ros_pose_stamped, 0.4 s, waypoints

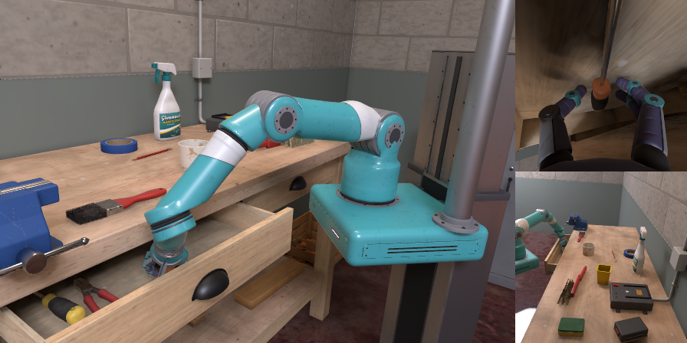R 528 65 742, 6 -59 -80, 98 -14 17, 39, tips 0 -27 122, 10 26 123, -10 26 123. Camera 478 843 1214, -16 -94 -30, -99 16 4
pose: {position: {x: 0.5278, y: 0.0650, z: 0.7418}, orientation: {x: 0.733, y: 0.604, z: -0.174, w: 0.261}}
gripper: {position: 0.0388}
thumb: {thumb_x: 0.0000, thumb_y: -0.0270, thumb_z: 0.1221}
index: {index_x: 0.0097, index_y: 0.0263, index_z: 0.1233}
middle: {middle_x: -0.0097, middle_y: 0.0261, middle_z: 0.1231}

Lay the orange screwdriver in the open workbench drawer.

pose: {position: {x: 0.5272, y: 0.0554, z: 0.7391}, orientation: {x: 0.707, y: 0.625, z: -0.193, w: 0.267}}
gripper: {position: 0.0387}
index: {index_x: 0.0097, index_y: 0.0258, index_z: 0.1232}
middle: {middle_x: -0.0097, middle_y: 0.0262, middle_z: 0.1230}
